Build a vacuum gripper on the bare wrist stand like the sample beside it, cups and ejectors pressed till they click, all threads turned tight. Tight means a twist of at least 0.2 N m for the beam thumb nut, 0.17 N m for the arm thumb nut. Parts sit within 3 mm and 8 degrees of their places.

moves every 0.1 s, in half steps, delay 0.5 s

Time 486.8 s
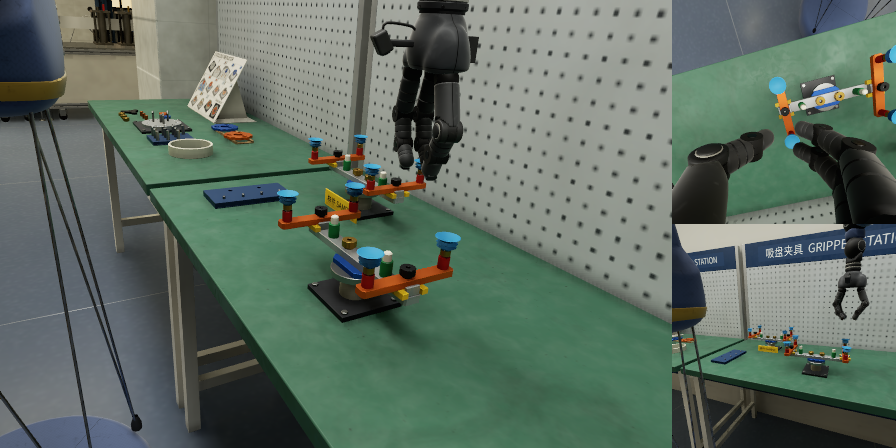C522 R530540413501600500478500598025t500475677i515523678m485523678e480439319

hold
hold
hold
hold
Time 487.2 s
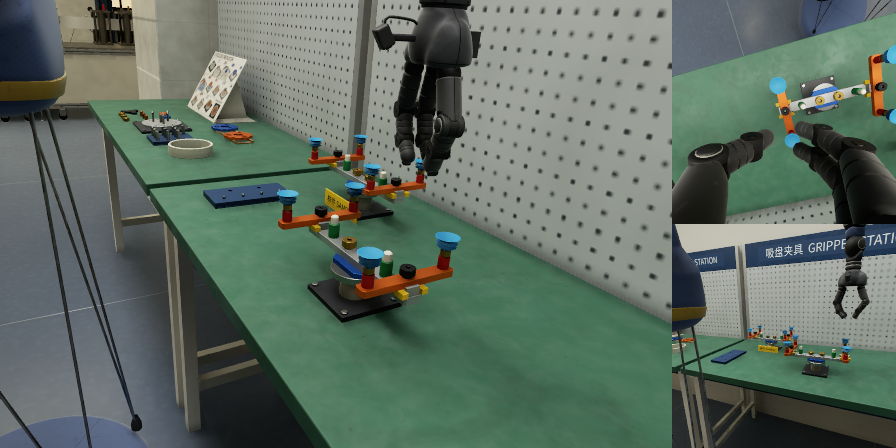C522 R531539413500600500478500598025t500475677i515523678m485523678e481438319

hold
hold
hold
hold
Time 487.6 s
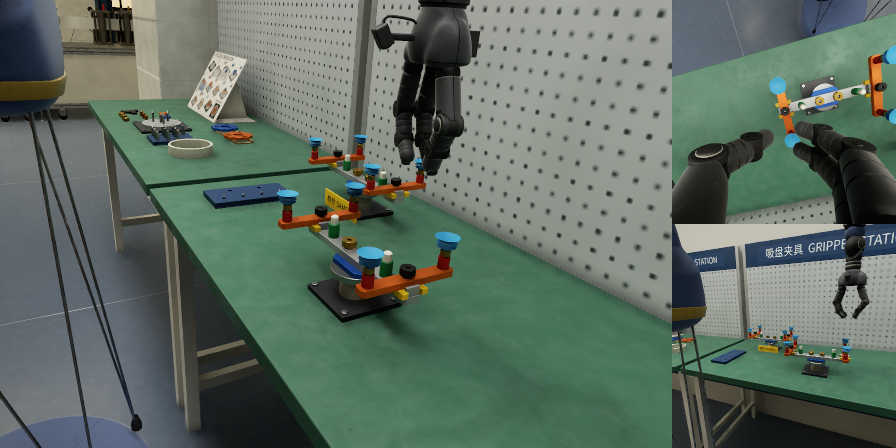C522 R530539413500600500478500598025t500475677i515523678m485523678e480438319

hold
hold
hold
hold
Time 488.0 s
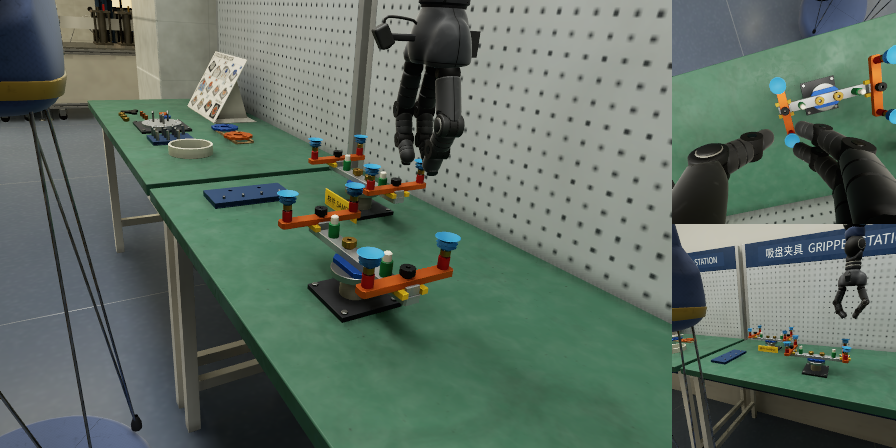C522 R531539413500600500478500598025t500475677i515523678m485523678e480438319

done
